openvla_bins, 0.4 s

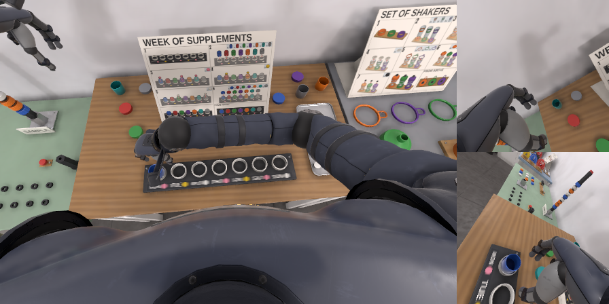R -218 21 594, -1 36 93, -97 -23 8, 59, tips 15 10 125, 24 83 125, 6 84 126, -10 41 64, -22 39 58. L -445 -247 483, 0 36 93, 19 91 -36, 58, tips 15 -10 124, 24 -83 125, 6 -83 125, -10 -40 66, -21 -38 60. Base. Head -6 69. Camera 675, 0 -36 -93

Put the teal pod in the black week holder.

189 89 116 129 135 145 157 128 128 128 128 128 128 128 128 128 128 127 129 128 128 128 123 112 202 127 127 122 154 128 128 128 128 128 128 128 128 128 128 128 128 128 127 128 128 128 128 128 128
